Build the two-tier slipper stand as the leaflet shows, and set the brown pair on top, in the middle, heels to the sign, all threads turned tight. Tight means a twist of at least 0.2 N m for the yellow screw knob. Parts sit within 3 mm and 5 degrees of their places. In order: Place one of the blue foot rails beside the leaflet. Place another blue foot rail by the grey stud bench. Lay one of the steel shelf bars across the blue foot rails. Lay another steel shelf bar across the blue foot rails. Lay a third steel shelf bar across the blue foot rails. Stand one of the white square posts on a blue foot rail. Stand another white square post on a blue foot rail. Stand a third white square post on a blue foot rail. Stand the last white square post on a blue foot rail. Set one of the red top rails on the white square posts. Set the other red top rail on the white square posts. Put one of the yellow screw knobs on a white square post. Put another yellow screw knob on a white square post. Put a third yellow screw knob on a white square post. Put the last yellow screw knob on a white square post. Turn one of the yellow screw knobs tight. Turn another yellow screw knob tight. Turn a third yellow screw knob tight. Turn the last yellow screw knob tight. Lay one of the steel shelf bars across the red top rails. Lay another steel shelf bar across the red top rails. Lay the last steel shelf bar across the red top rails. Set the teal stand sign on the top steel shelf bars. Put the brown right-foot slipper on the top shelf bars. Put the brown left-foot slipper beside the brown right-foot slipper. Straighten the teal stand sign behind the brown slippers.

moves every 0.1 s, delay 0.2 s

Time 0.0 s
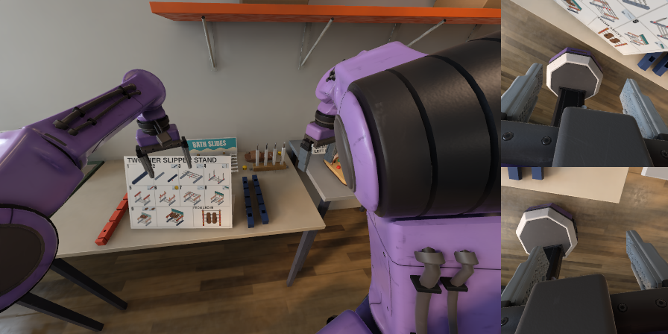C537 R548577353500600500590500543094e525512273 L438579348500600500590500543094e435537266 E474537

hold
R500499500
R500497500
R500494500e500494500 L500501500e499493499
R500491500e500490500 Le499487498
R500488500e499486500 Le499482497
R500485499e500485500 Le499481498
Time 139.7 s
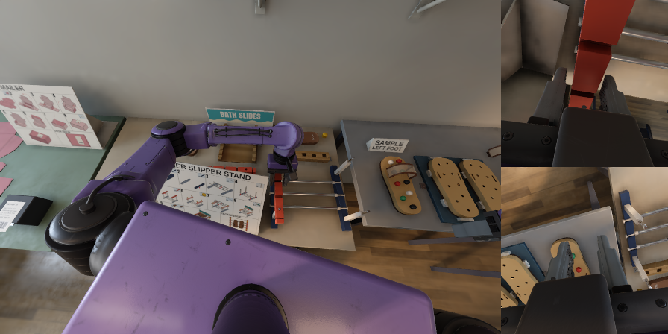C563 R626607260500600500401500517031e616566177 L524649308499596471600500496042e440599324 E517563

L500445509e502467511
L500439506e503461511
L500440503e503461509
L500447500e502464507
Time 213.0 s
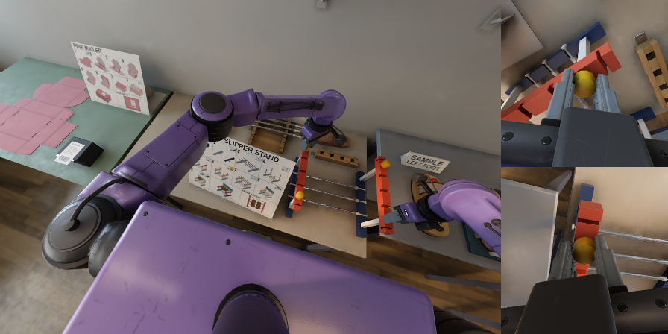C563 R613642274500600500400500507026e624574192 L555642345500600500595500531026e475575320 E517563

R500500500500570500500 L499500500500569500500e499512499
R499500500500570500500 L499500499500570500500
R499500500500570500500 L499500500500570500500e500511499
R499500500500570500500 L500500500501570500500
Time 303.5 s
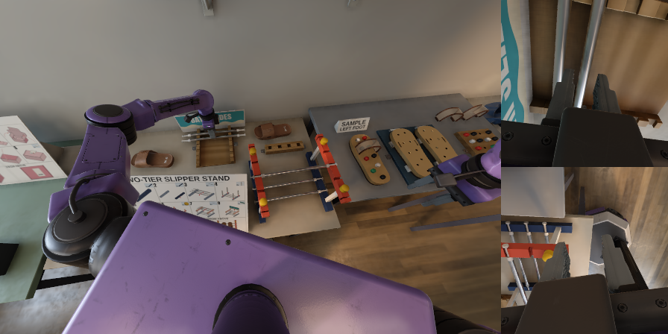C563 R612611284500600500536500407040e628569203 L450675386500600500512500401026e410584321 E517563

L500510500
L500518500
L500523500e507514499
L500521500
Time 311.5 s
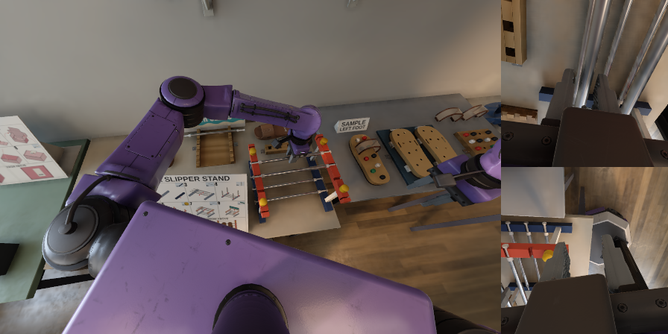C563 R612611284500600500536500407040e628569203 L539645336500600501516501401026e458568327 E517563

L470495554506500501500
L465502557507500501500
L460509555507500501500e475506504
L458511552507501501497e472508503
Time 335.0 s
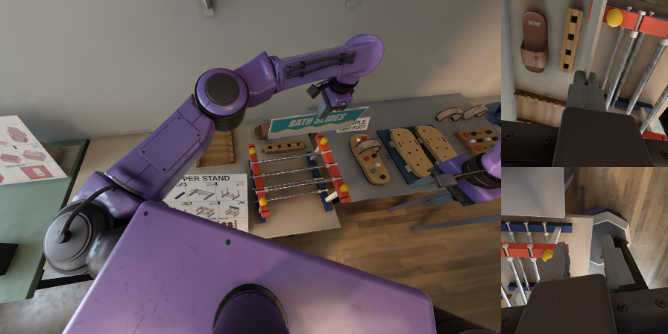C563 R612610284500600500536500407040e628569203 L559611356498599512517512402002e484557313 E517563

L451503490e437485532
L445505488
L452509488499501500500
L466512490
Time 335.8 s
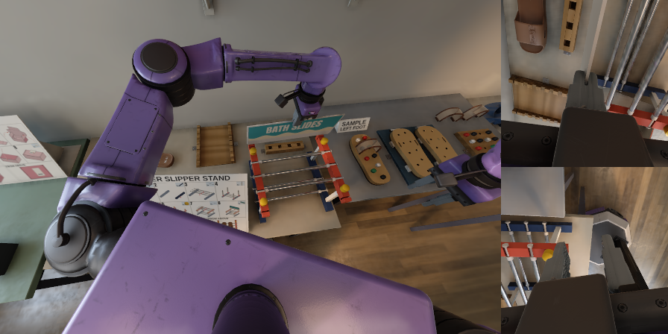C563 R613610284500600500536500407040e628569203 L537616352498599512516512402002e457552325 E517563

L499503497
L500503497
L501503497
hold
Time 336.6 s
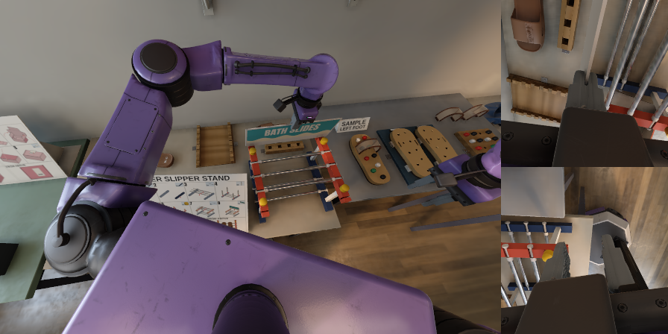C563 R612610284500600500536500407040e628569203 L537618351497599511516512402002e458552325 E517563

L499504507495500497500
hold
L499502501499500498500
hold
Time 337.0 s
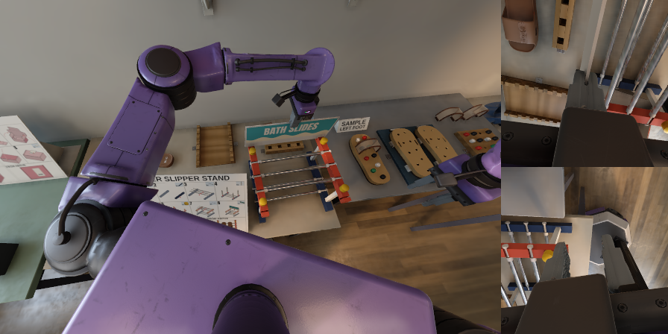C563 R612610284500600500536500407040e628569203 L536619353498600503516504401002e458555326 E517563

hold
L500502501
hold
hold
L500495501e496501501
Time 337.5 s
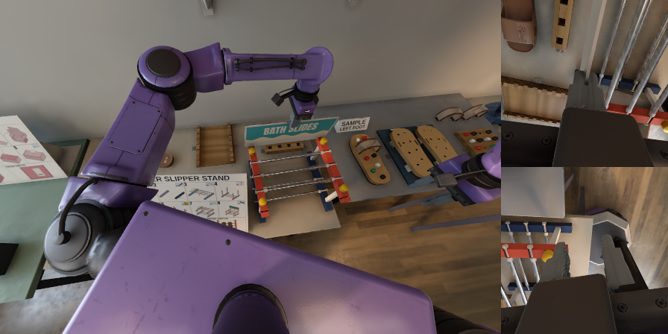C563 R612610284500600500536500407040e628569203 L536619353498600503516503401002e458555326 E517563

L503488501e499499500
L515485503502500499500
L530486504504500501500
L544489506506500501500
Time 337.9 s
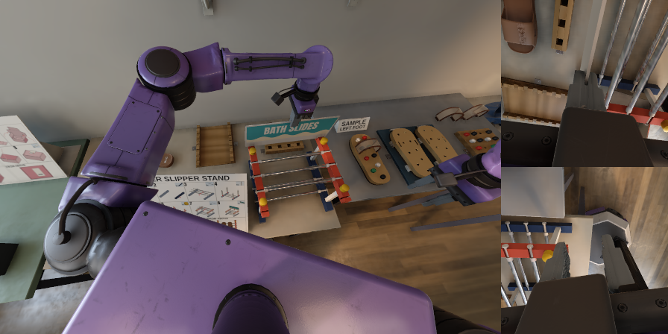C563 R612610284500600500536500407040e628569203 L537617353500600503516503401002e458555325 E517563

L550490506506500501500
L546491506506500500500
L537492505505500500500
L522495503
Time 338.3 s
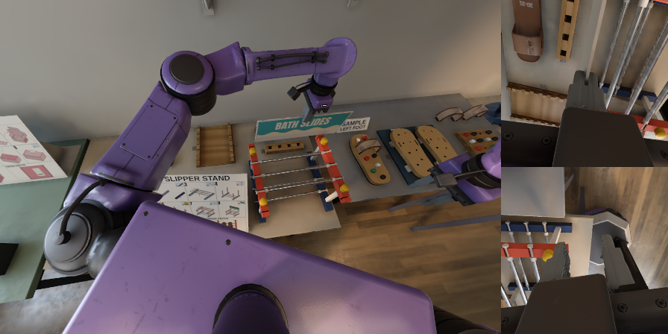C563 R612610284500600500536500407040e628569203 L553612356498600509516509402002e476555318 E517563

L510497501
hold
hold
hold
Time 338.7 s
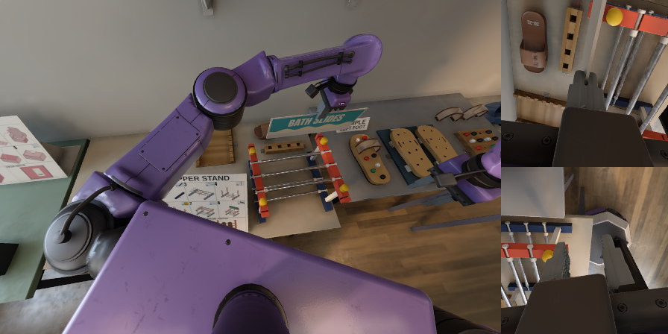C563 R612610284500600500536500407040e628569203 L559611356498599512516512402002e484557314 E517563

hold
L485501497e478494514
L468502493e455489526
L451503490
L445505488
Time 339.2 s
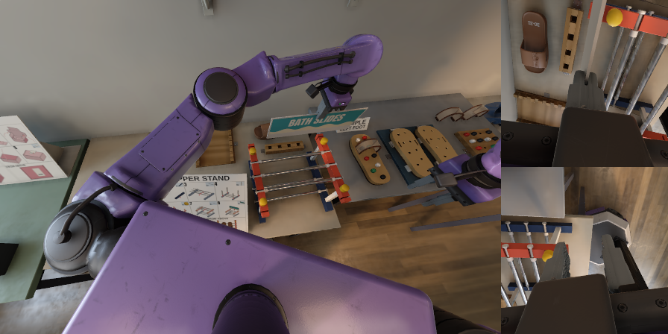C563 R612610284500600500536500407040e628569203 L556611356498599512516512402002e477555318 E517563

L452509489
L466513491
L482515494
L493514497e492507504
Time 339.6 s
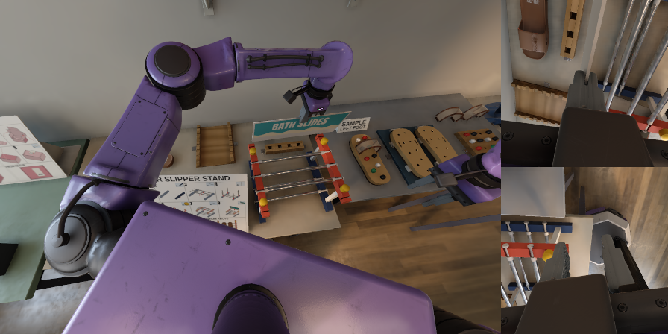C563 R613610284500600500536500407040e629569203 L540614353499599513516513402002e460551324 E517563

L498510498
hold
L499503497
L500503497
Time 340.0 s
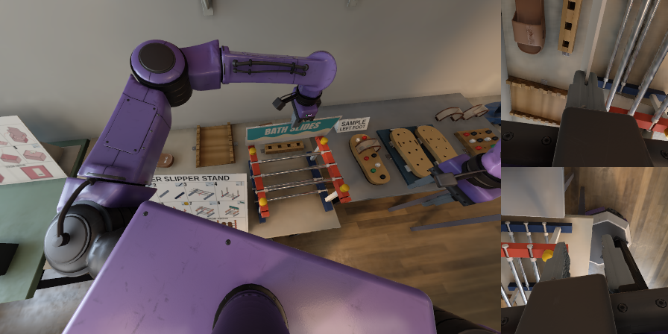C563 R613610284500600500536500407040e628569203 L537617352500599513517512402002e456552326 E517563

L500503496
hold
L499503500496500501500
L498504505494500501500
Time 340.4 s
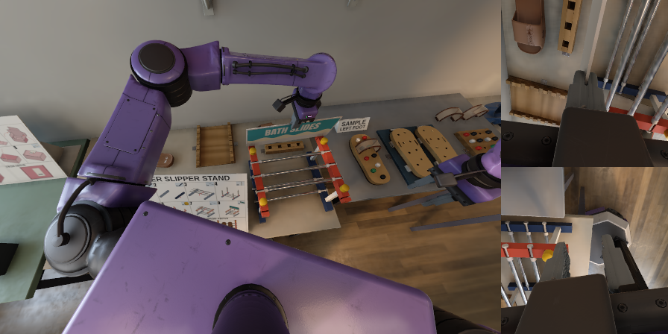C563 R612610284500600500536500407040e628569203 L537617351499599513517513402002e456552326 E517563

L498505508492500500500
L498506509492500500500
hold
L499507504
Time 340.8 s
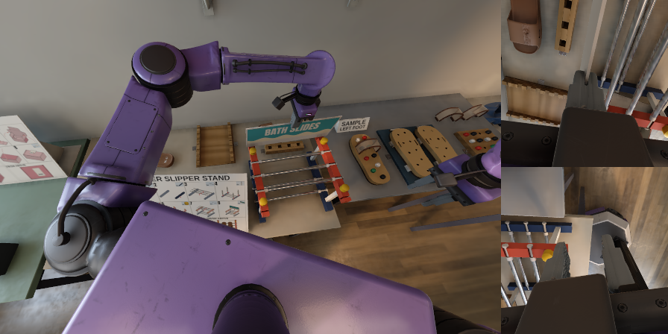C563 R613610284500600500536500407040e628569203 L537617352500600507517507402002e457554326 E517563

hold
hold
hold
L499500501
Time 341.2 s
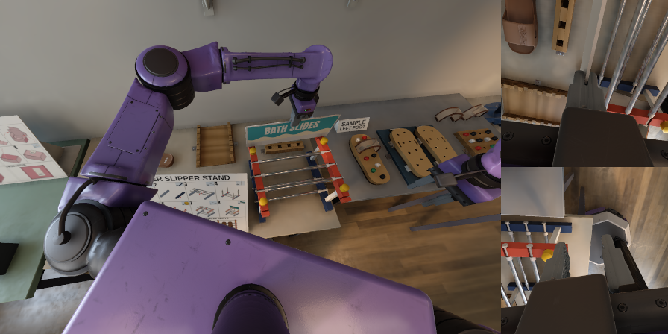C563 R613610284500600500536500407040e629569204 L537617354501600504517504402002e457555327 E517563

L502494502
L515490503501501502500
L531488504503500502500e537502489
L544488505505500501500
L549490506506500501500
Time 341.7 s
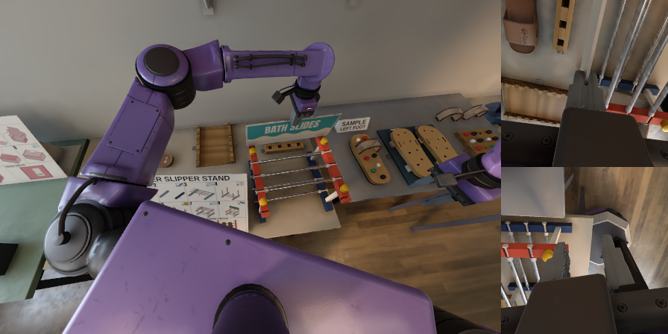C563 R613610284500600500536500407040e629569203 L539615354499600504516504401002e463554324 E517563

L545490506506500500500
L537493505505500500500
L523495503
hold
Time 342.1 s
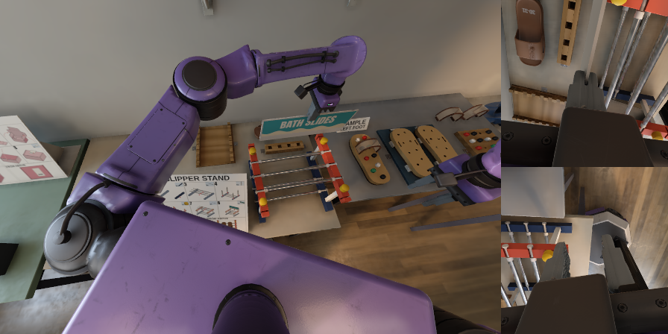C563 R612610284500600500536500407040e628569203 L554612356498599510516510402002e480557316 E517563

hold
hold
hold
hold
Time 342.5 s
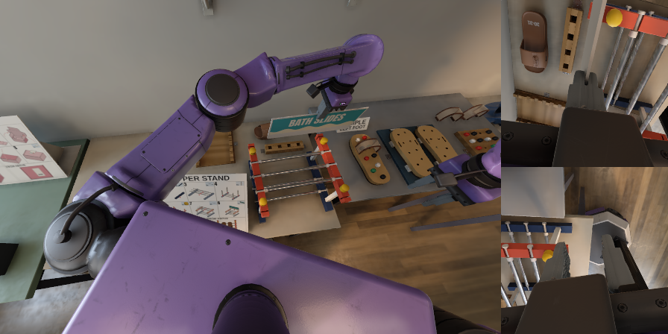C563 R612610284500600500536500407040e628569203 L559611356498599512516512402002e484557313 E517563

L484500497
L468502493e454486526
L451503489e436482531
L445506487e435485526
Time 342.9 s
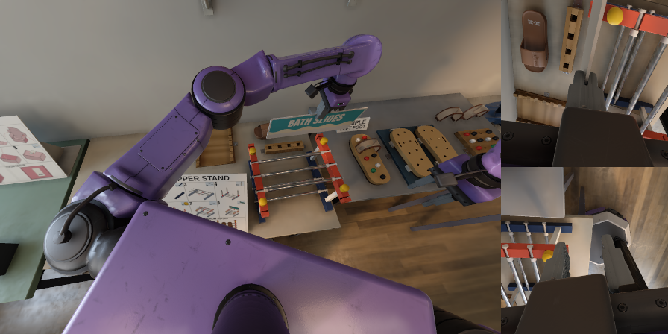C563 R612610284500600500536500407040e628569203 L554611356498599513516513402002e477555317 E517563

L452509489e447491518
L466512491
L482514494
L493514497
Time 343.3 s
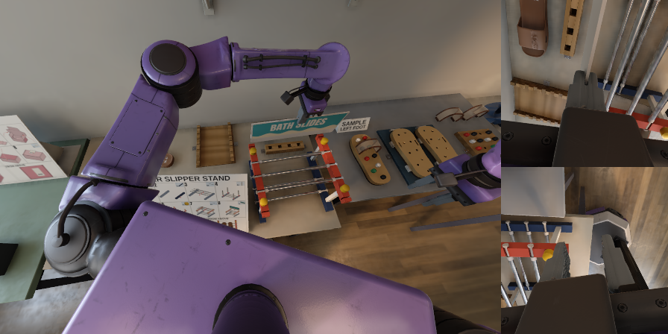C563 R613610284500600500536500407040e629569203 L539614352499599512516512402002e460551324 E517563

L498510498
L499506498
L498503497
L499503497
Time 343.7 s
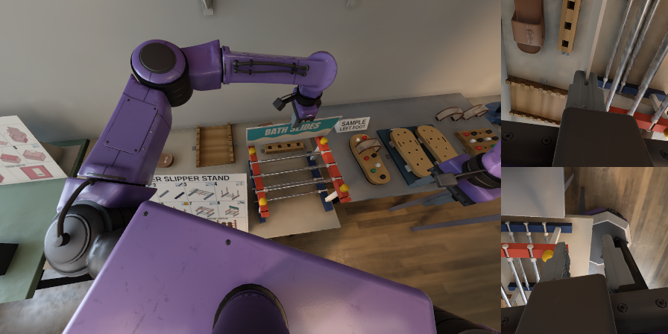C563 R612610284500600500536500407040e628569203 L537617351499599512517512402002e457552325 E517563

L500503497
hold
L499503501497500501500
L498504504495501500500
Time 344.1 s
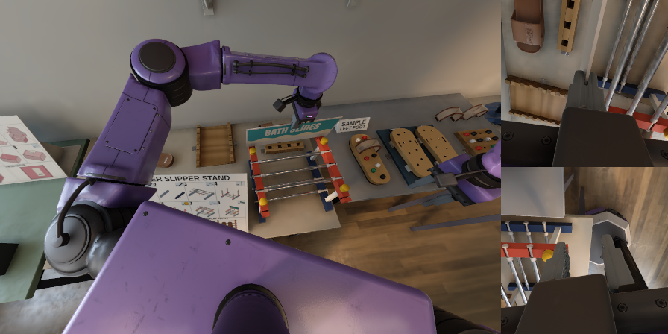C563 R612610284500600500536500407040e628569203 L537617351499599513517513402002e457552325 E517563

L498505507492501500500
L498506509492500500500
L500505507494500498500
hold
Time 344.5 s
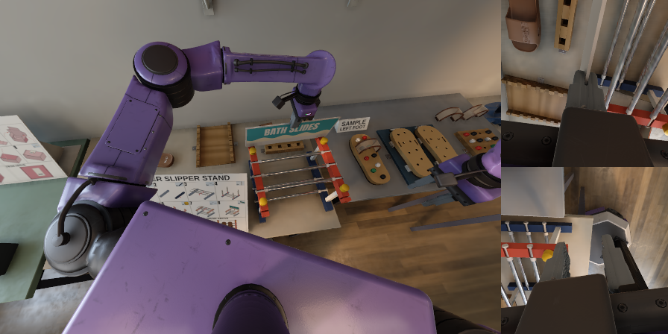C563 R612610284500600500536500407040e628569203 L537618353498600504516505401002e458554326 E517563

hold
hold
hold
hold
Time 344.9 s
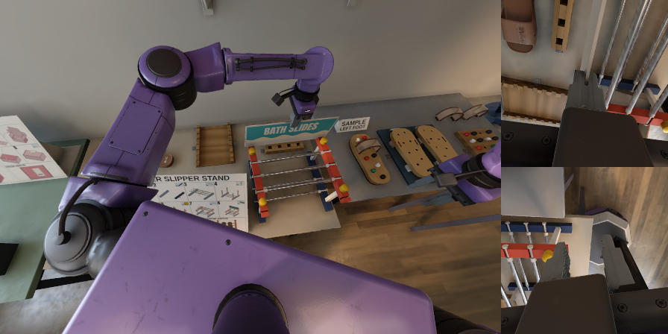C563 R612610284500600500536500407040e628569203 L537619353499600503516503401002e458554326 E517563

L500494501500500499500
L502488501
L515485503502500499500e514499496
L530486504504500500500
L544489506506500501500
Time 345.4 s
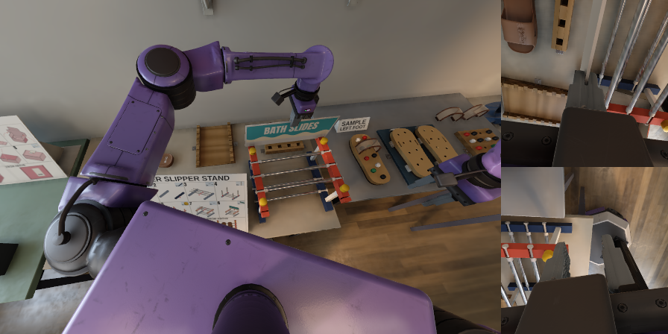C563 R612610284500600500536500407040e628569203 L537616353499600503516503401002e459553325 E517563

L550490507506500501500
L546491506506500501500
L537492505505500500500
L522495503
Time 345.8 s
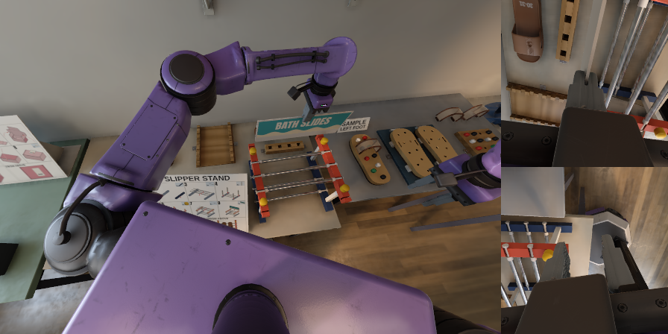C563 R612610284500600500536500407040e628569203 L551613356498600508516508402002e476555318 E517563

L510497501
L502499501501500500500
hold
L500500500
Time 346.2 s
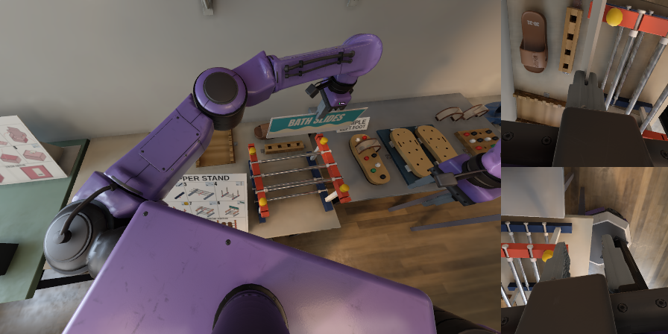C563 R612610284500600500536500407040e628569203 L559611356498599512516512402002e484557314 E517563

hold
hold
L487500497
L473501494500500499500e459488524
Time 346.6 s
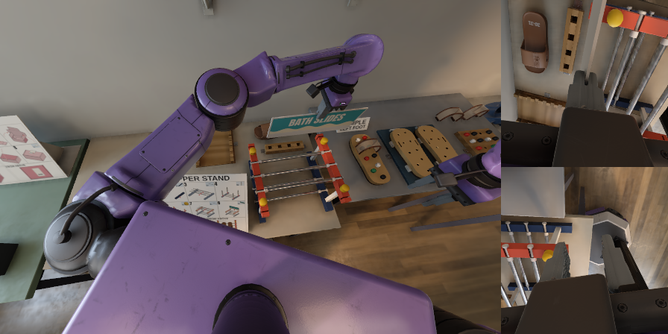C563 R612610284500600500536500407040e628569203 L559611356498599512516512402002e484557313 E517563

L458503490e441485530
L451504488500500498500
L453506488
L461508489
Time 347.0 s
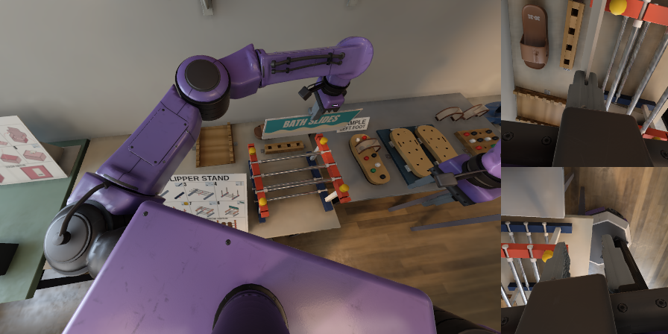C563 R612610284500600500536500407040e628569203 L548612354500599513516513402002e468552322 E517563

L476511492
L488512496
L495510499
hold
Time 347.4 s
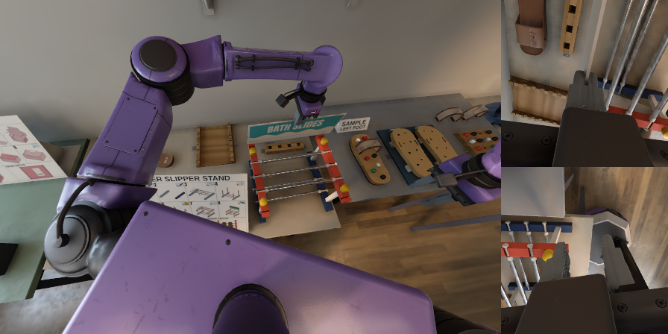C563 R613610284500600500536500407040e628569203 L538615351500599513517513402002e456550325 E517563

hold
hold
L500500499500501500500
hold
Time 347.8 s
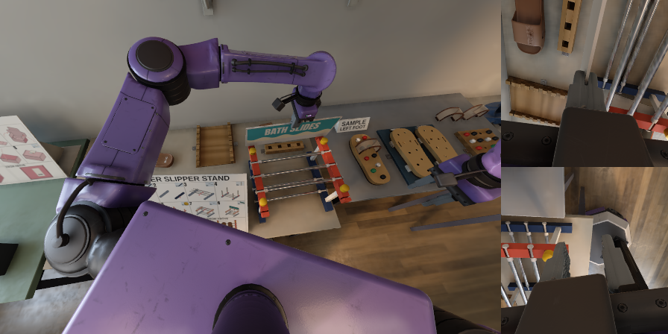C563 R613610284500600500536500407040e628569203 L537617351500599513517512402002e456551325 E517563

hold
hold
L500501500
L500503499
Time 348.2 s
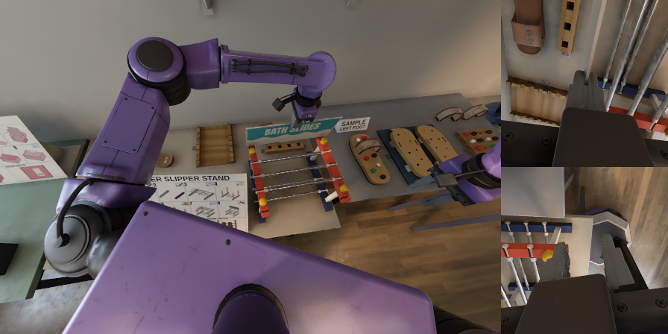C563 R612610284500600500536500407040e628569203 L537617351500599512516512402002e456551325 E517563

hold
L500502498
L500501497
L500501497500500499500
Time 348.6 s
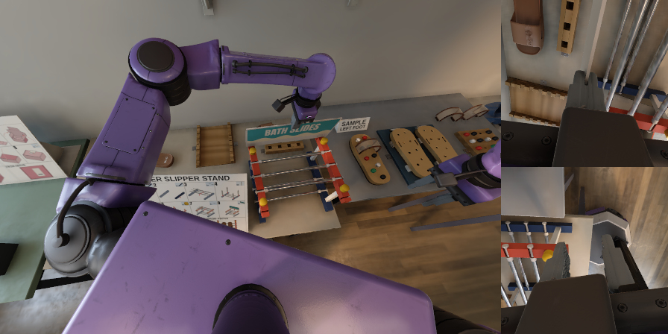C563 R612610284500600500536500407040e628569203 L537618351500599513516512402002e456551325 E517563

L500501496
L500501497499500499500
L500501500497500499500
L499502505494500498500
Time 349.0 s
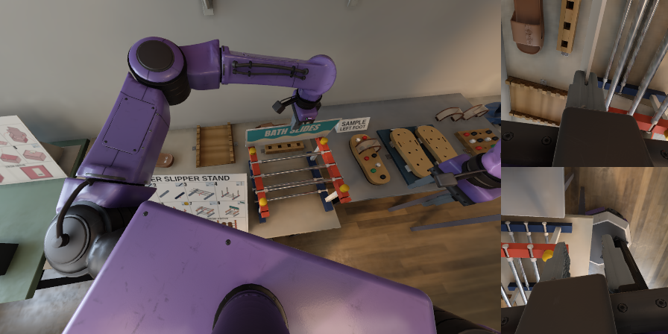C563 R612610284500600500536500407040e628569203 L537618350500599514516513402002e456551325 E517563

L499502508492501498500e499514504
L498503509492501498500
hold
hold
